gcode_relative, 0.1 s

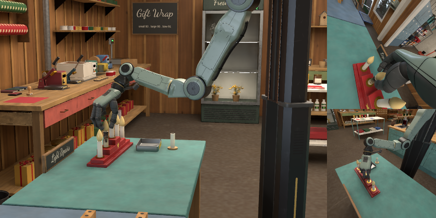R 610 -247 157, 0 0 -100, 93 36 0, 30, tips 20 31 149, 31 80 150, 8 80 149, -14 51 71. Camera 703 1741 567, -17 -97 -17, -98 17 0

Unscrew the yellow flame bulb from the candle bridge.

G91 G1 X0.0 Y0.0 Z0.0 A-0.1 B0.1 C-7.8 S29.7
M100 (ring) 0.0 -0.8 2.1
